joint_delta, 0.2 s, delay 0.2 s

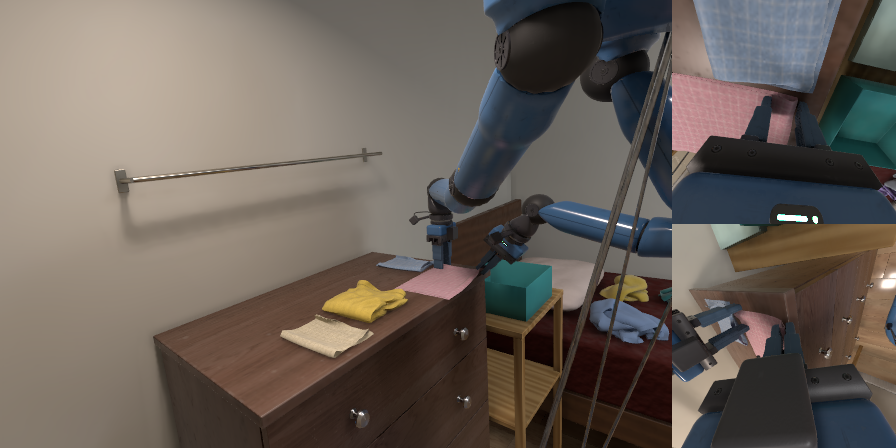R joints 8 -34 136 5 -63 82, 369 -236 207, 64 0 -77, -77 0 -64, 8. L joints -48 51 37 -2 -91 -133, 498 -236 203, 0 4 -100, -1 -100 -4, 35. Torso joints 764. Base. Camera -79 763 558, 70 -69 -18, -71 -70 -10

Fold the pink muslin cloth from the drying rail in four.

R500501500500499500497 L502495506496492498487 B500500500
